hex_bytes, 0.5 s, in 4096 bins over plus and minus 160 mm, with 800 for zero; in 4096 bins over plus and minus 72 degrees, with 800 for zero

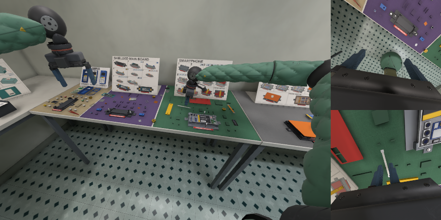R 150 442 651, -12 99 2, -19 0 -98, 17. L -385 208 463, 0 100 0, 98 0 17, 110. Base. Camera 486, 0 62 79, 100 0 0

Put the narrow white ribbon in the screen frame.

7FC7F684D8017F97E9D797F97FE7FD800800800000800800800
